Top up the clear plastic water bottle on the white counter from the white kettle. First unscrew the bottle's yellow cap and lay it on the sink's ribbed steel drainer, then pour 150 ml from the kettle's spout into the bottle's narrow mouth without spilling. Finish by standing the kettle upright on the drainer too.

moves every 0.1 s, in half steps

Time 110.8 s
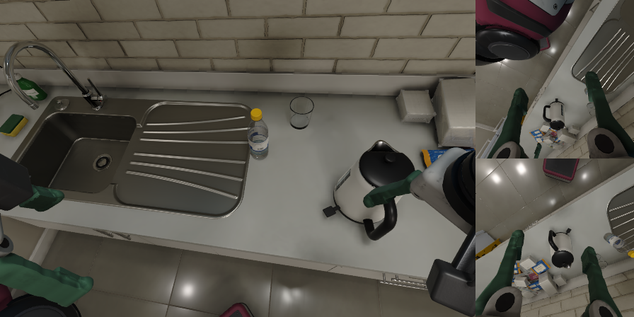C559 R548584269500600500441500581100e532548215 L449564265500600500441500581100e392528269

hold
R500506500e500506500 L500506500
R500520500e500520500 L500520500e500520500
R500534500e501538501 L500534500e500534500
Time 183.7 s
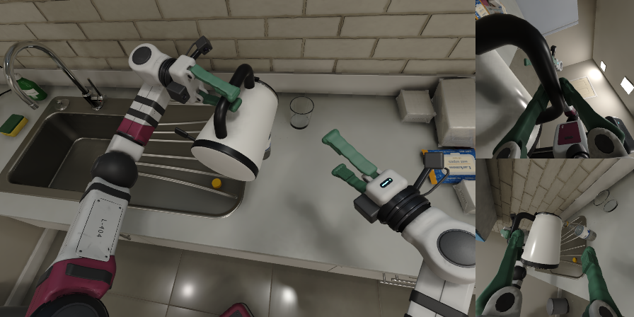C559 R536603312452523585532595492100e537606213 L493584331585503447500400494013e426607309

L496496490504500499500
L492502483509500497500
L489508474513500496500
L486514469516500493500
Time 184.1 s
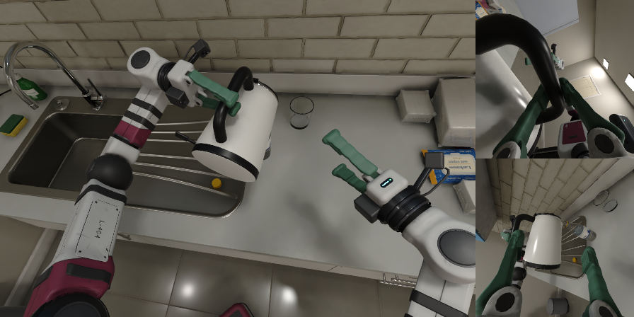C559 R536603312452523584532595492100e537606213 L492586329585505448498401488013e421608308

L485516467517500492500
L485518467519502493500
L485518470519502493500
L489514474516500493500
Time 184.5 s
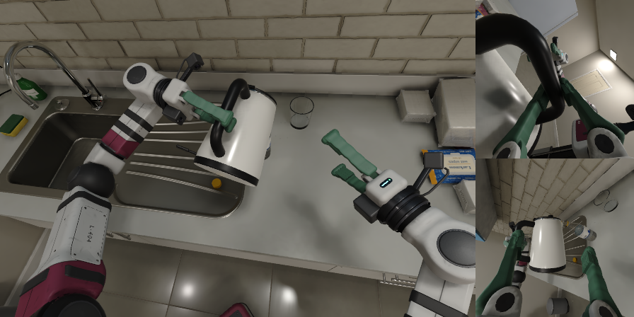C559 R536603312452523584532595493100e537606213 L489592323586506449491404474013e411610304

L493504484
L497496491
hold
hold
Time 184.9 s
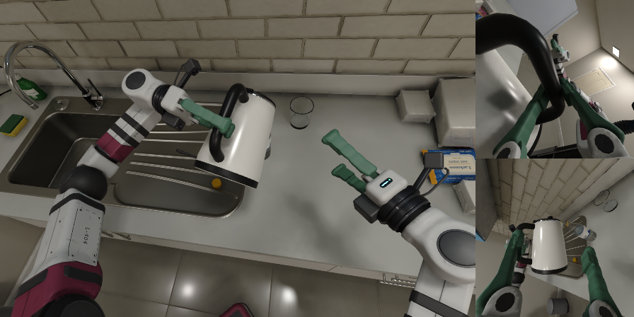C559 R536603312452523584532595493100e537606213 L489593322586507449490405472013e408610303

L499494496504500499500
hold
R497496494 L497494494
hold
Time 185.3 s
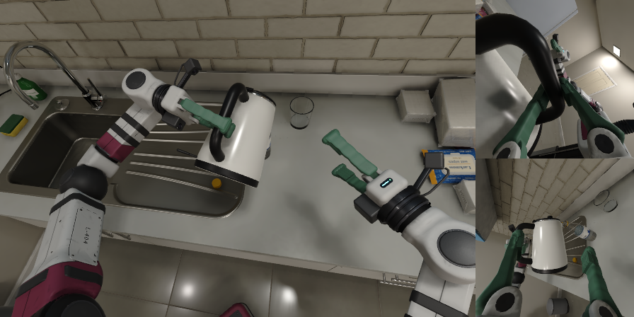C559 R536603312452523585532595493100e537606213 L489593322586507449490405471013e408610303

hold
hold
hold
hold
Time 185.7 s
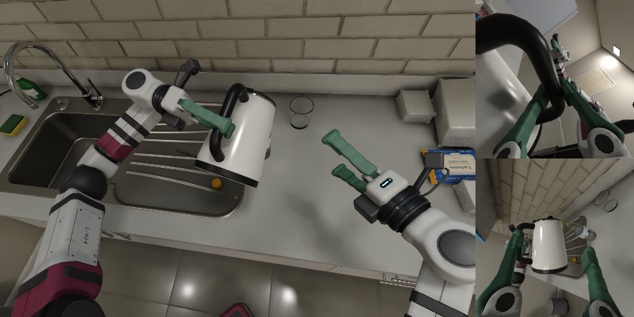C559 R536603312452523585532595493100e537607213 L489593322586507449490405471013e408610303

hold
hold
hold
hold
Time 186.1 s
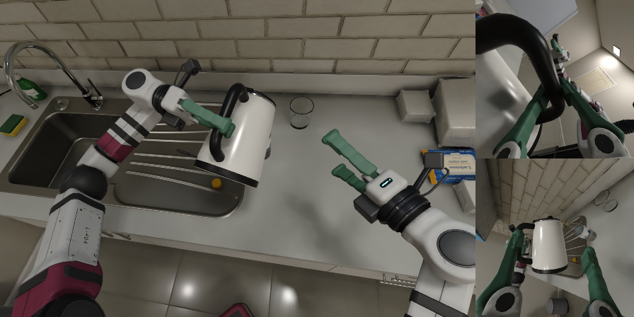C559 R536603312452523585532595493100e537606213 L489593322586507449490405471013e408610303

hold
hold
hold
hold
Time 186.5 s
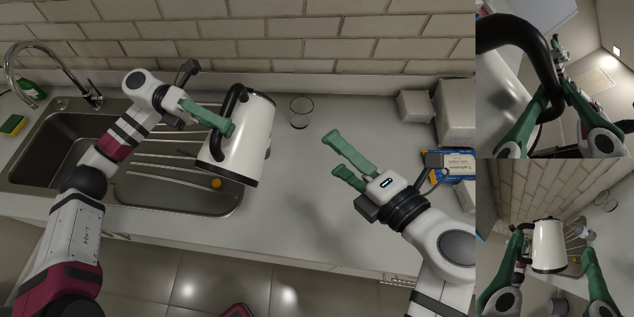C559 R536603312452523585532595493100e537606213 L489593322586507449490405471013e408610303

hold
hold
hold
hold
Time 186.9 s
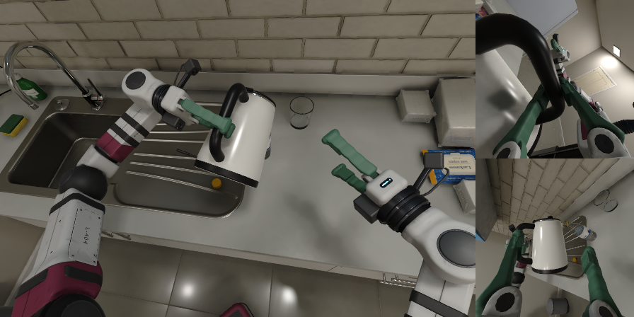C559 R536603312452523585532595493100e537606213 L489593322586507449490405471013e408610303

hold
hold
hold
hold
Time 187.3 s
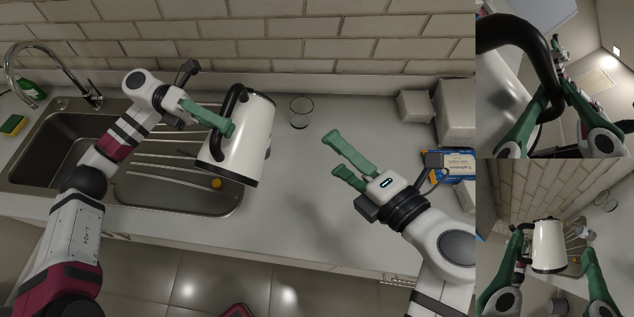C559 R536603312452523585532595493100e537606213 L489593322586507449490405471013e408610303

hold
hold
hold
hold
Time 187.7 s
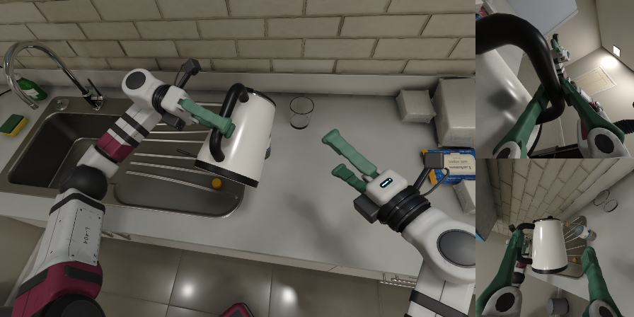C559 R536603312452523585532595493100e537606213 L489593322586507449490405471013e408610303

hold
hold
hold
hold
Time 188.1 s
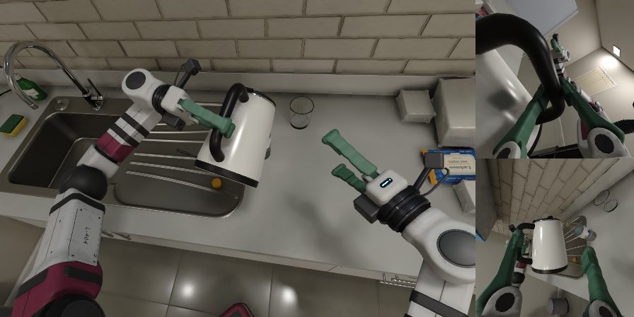C559 R536603312452523585532595493100e537606213 L489593322586507449490405471013e408610303

hold
hold
hold
hold
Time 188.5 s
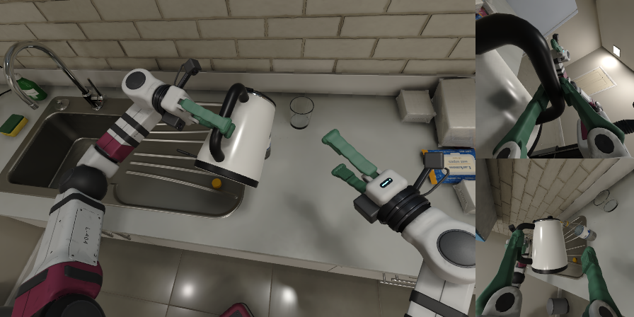C559 R536603312452523585532595493100e537606213 L489593322586507449490405471013e408610303

hold
hold
hold
hold
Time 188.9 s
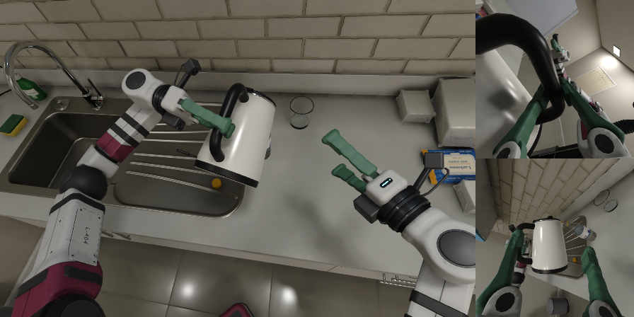C559 R536603312452523585532595493100e537606213 L489593322586507449490405471013e408610303

hold
hold
hold
hold
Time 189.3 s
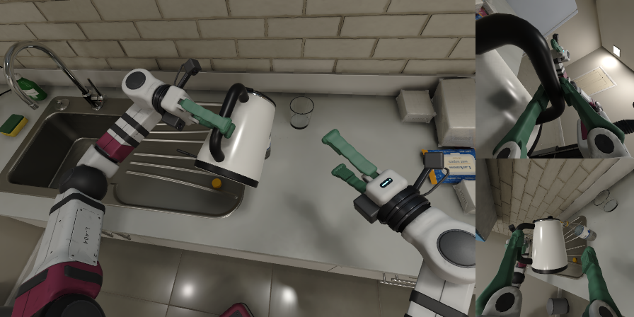C559 R536603312452523585532595493100e537606213 L489593322586507449490405471013e408610303

hold
hold
hold
hold
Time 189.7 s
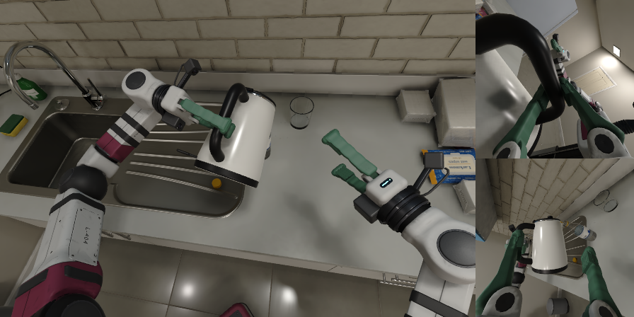C559 R536603312452523585532595493100e537606213 L489593322586507449490405471013e408610303

hold
hold
hold
hold
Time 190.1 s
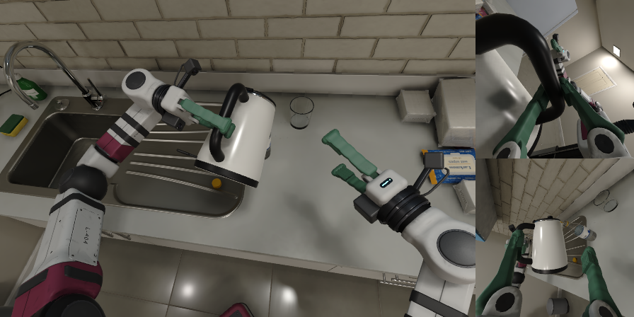C559 R536603312452523585532595493100e537606213 L489593322586507449490405471013e408610303

hold
hold
hold
hold
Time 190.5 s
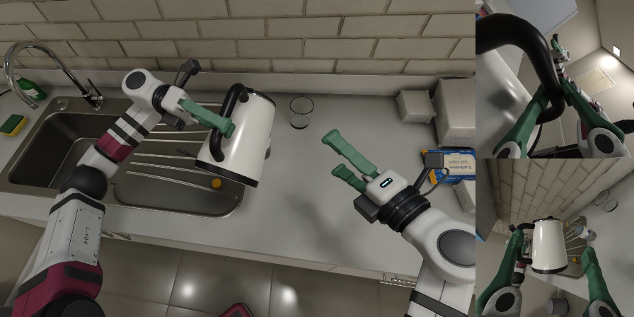C559 R536603312452523585532595493100e537606213 L489593322586507449490405471013e408610303

hold
hold
hold
hold
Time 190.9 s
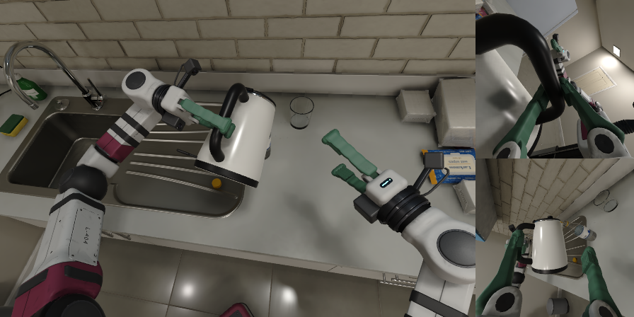C559 R536603312452523585532595493100e537606213 L489593322586507449490405471013e408610303

hold
hold
hold
hold
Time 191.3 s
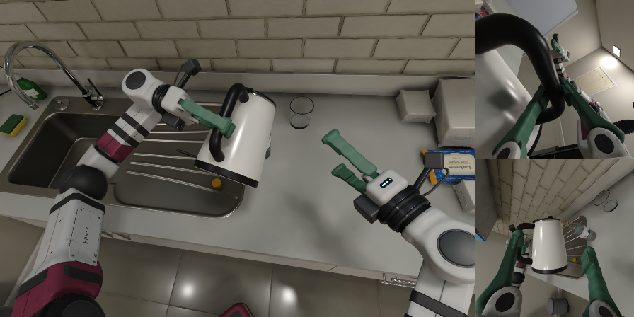C559 R536603312452523585532595493100e537606213 L489593322586507449490405471013e408610303

hold
hold
hold
hold
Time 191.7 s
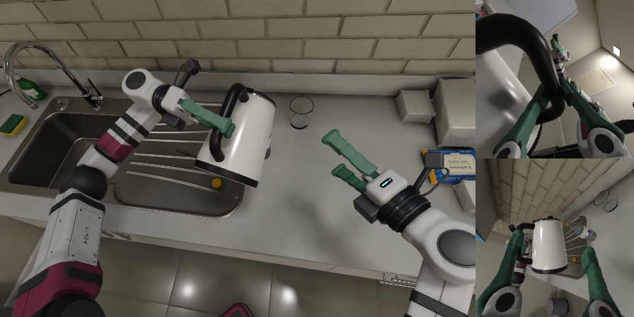C559 R536603312452523585532595493100e537606213 L489593322586507449490405471013e408610303

hold
hold
hold
hold
